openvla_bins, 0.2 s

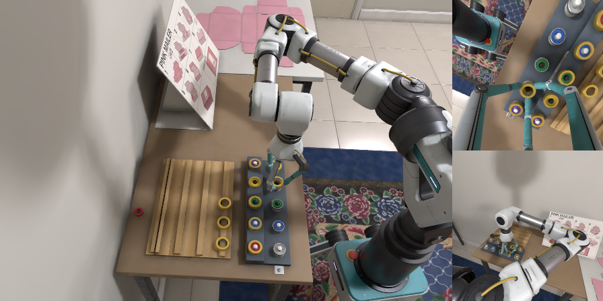R 148 89 1031, -2 62 79, -100 -8 4, 30, tips 0 -20 198, 18 12 199, -19 12 199. Camera 907, 2 -62 -79

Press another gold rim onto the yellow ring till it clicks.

128 130 131 128 128 128 23 128 128 128 128 128 128 128 128 128
